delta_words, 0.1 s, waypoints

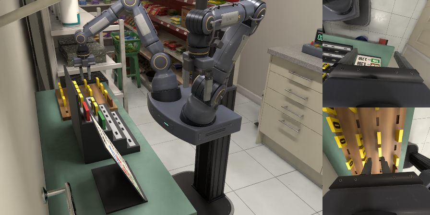R -411 586 1527, 1 100 0, 92 -1 39, 26. L 117 393 912, 0 100 0, 49 0 -87, 110. Base. Camera 724, 0 45 89, 100 0 0

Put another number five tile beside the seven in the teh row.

R left 9 down 6 away 29 tipaway 0 L right 0 B500500500
